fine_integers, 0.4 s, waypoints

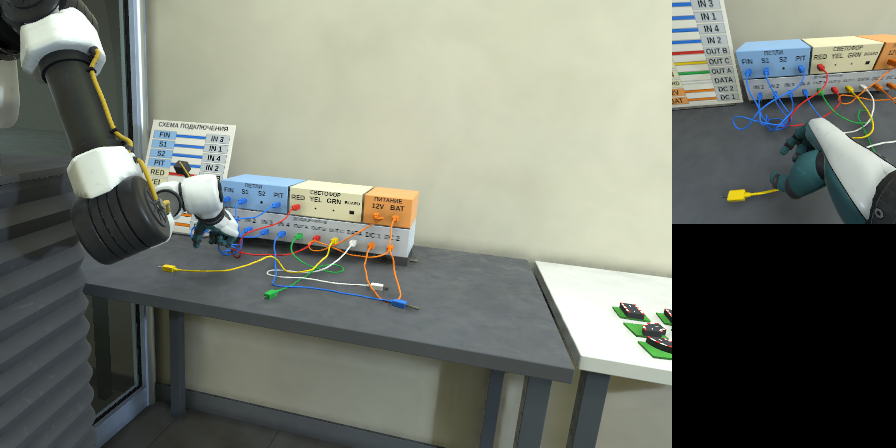R 365 -281 82, 33 52 -79, 85 -53 0, 16, tips 15 25 125, 16 69 126, 7 43 74, -10 40 66, -21 39 59. Base. Camera -684 -681 395, 97 8 -23, 10 -99 6
36549,-28079,8247,-23655,-13163,-8138,1593,1510,2507,12450,1553,6901,12555,656,4300,7432,-970,4048,6577,-2099,3946,5924,0,0,0

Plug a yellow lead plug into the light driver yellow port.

34667,-22249,5398,-20724,-16346,-7074,1562,1513,2503,12452,1548,6875,12554,652,4308,7450,-975,4054,6515,-2073,3948,5923,3,0,-1
